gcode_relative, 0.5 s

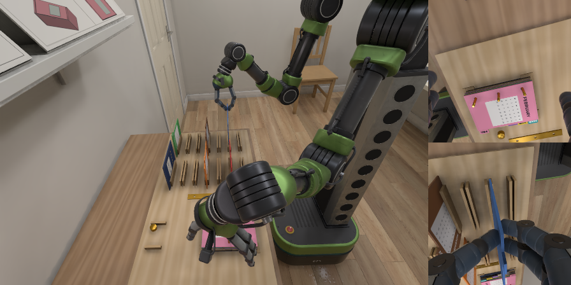R 478 -65 973, -12 35 -93, -99 0 13, 0, tips 0 -6 144, 12 8 146, -12 8 146. L 526 558 963, 0 -2 -100, 94 -35 0, 126, tips 0 75 145, 12 -74 147, -12 -74 147. Base. Camera 505 800 1452, 4 -79 -62, -100 0 -7

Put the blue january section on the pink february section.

T1 G91 G1 X-13.9 Y96.5 Z42.5 A12.8 B14.9 C-14.2 S0.0
